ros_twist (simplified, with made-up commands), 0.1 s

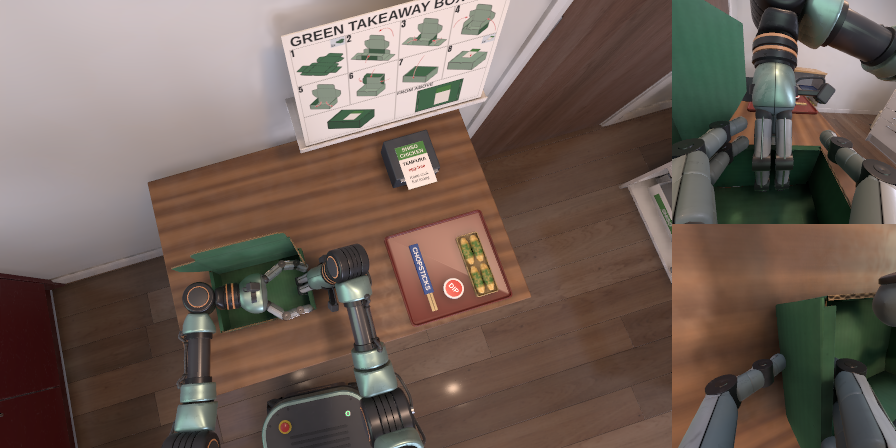R 584 -100 19, -6 38 -92, -2 92 38, 5, tips 0 -6 141, 12 16 147, -12 16 147. L 576 -83 96, -7 -98 -18, -100 6 7, 79, tips 0 49 145, 12 -48 147, -12 -47 147. Base. Camera 491 -146 1147, 21 -4 -98, -20 -98 0

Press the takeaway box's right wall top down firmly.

right_twist: {linear: {x: 0.000, y: 0.000, z: 0.000}, angular: {x: 0.00, y: 0.00, z: 0.00}}
right_gripper: {position: 0.000}
right_thumb: {thumb_x: 0.000, thumb_y: 0.000, thumb_z: 0.000}
right_index: {index_x: 0.000, index_y: 0.000, index_z: 0.000}
right_middle: {middle_x: 0.000, middle_y: 0.000, middle_z: 0.000}
left_twist: {linear: {x: 0.000, y: 0.000, z: -0.031}, angular: {x: 0.00, y: 0.00, z: 0.00}}
left_gripper: {position: 0.080}
left_thumb: {thumb_x: 0.000, thumb_y: 0.000, thumb_z: 0.000}
left_index: {index_x: 0.000, index_y: 0.000, index_z: 0.000}
left_middle: {middle_x: 0.000, middle_y: 0.000, middle_z: 0.000}
cmd_vel: {linear: {x: 0.000, y: 0.000}, angular: {z: 0.00}}
